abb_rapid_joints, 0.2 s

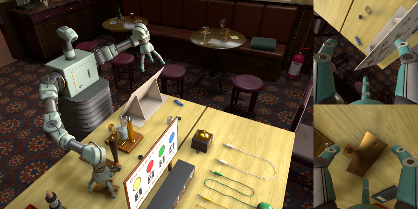R joints 78 42 -83 47 -127 100 -131, 607 -450 31, 0 0 -100, 26 -97 1, 133, tips 0 -75 147, 64 38 147, -64 37 147. L joints 111 54 -73 112 -139 142 -112, 463 299 363, 32 6 -94, -38 -90 -19, 142, tips 0 82 147, 71 -41 147, -71 -41 147. Torso joints 317. Base. Camera 1232 -928 1085, -42 69 -59, 87 50 -3
T_ROB_R: MoveAbsJ [78.2,42.4,-83.2,47.1,-126.6,99.7,-131.2], vmax, fine, tool0;
T_ROB_R: g_MoveTo 132.9;
T_ROB_R: Set_thumb [0.0,-74.7,146.9];
T_ROB_R: Set_index [64.3,37.7,146.8];
T_ROB_R: Set_middle [-64.1,37.0,146.7];
T_ROB_L: MoveAbsJ [111.3,54.4,-73.2,112.2,-138.7,141.8,-111.7], vmax, fine, tool0;
T_ROB_L: g_MoveTo 142.1;
T_ROB_L: Set_thumb [0.0,82.0,146.6];
T_ROB_L: Set_index [71.1,-41.0,146.5];
T_ROB_L: Set_middle [-71.1,-41.0,146.5];
Set_torso [317.5];
Set_base [0.0,0.0,0.0];

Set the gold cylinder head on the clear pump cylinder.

T_ROB_R: MoveAbsJ [76.5,42.0,-82.6,46.4,-126.2,97.7,-130.8], vmax, fine, tool0;
T_ROB_R: g_MoveTo 132.7;
T_ROB_R: Set_thumb [0.0,-74.8,146.8];
T_ROB_R: Set_index [64.3,37.5,146.9];
T_ROB_R: Set_middle [-64.6,37.8,147.0];
Set_base [-0.1,-0.2,0.0];
